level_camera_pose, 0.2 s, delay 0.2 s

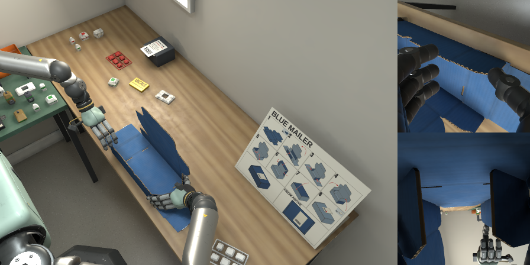R -113 1168 607, -56 60 57, -72 -1 -69, 126, tips 0 -81 142, 23 73 147, 0 78 145, -23 81 143. L -358 1090 770, 37 81 -44, -57 58 58, 54, tips 0 36 145, 23 -35 147, 0 -35 147, -23 -35 147. Base. Camera 1200, 0 80 60, 100 0 0
R472792402444560557428499431126t500500500i500500500m500500500r500500500 L411772442537581456443558558054t500500500i500500500m500500500r500500500 B500500500

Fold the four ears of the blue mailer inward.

R471794401445560557428499431126t500510504i500498500m500494502r500495503 L417781440541577450445564554055t500501500i500499500m500499500
